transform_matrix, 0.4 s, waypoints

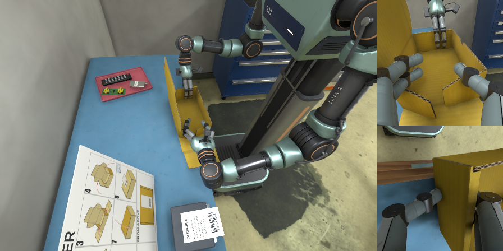R 368 -123 21, -2 45 -89, -5 89 45, 2, tips 0 -5 140, 12 14 146, -12 14 146. L 370 99 77, -1 -99 -15, -99 3 -14, 44, tips 0 29 144, 12 -32 147, -12 -33 147. Base. Camera 516 517 662, -15 -57 -81, -98 18 6
right matrix: -0.998 -0.051 -0.024 0.368 -0.057 0.893 0.446 -0.123 -0.001 0.447 -0.895 0.021; gripper: 0.002; thumb: 0.000 -0.005 0.140; index: 0.012 0.014 0.146; middle: -0.012 0.014 0.146
left matrix: -0.143 -0.990 -0.011 0.370 -0.151 0.033 -0.988 0.099 0.978 -0.140 -0.154 0.077; gripper: 0.044; thumb: 0.000 0.029 0.144; index: 0.012 -0.032 0.147; middle: -0.012 -0.033 0.147
base: 0.000 0.000 0.000

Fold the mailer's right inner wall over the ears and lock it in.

right matrix: -0.998 -0.050 -0.027 0.368 -0.057 0.901 0.430 -0.123 0.002 0.431 -0.902 0.014; gripper: 0.000; thumb: 0.000 0.014 0.128; index: 0.012 -0.008 0.135; middle: -0.012 -0.008 0.135
left matrix: -0.142 -0.990 -0.012 0.369 -0.151 0.033 -0.988 0.099 0.978 -0.139 -0.154 0.072; gripper: 0.048; thumb: 0.000 0.033 0.145; index: 0.012 -0.031 0.147; middle: -0.012 -0.032 0.147
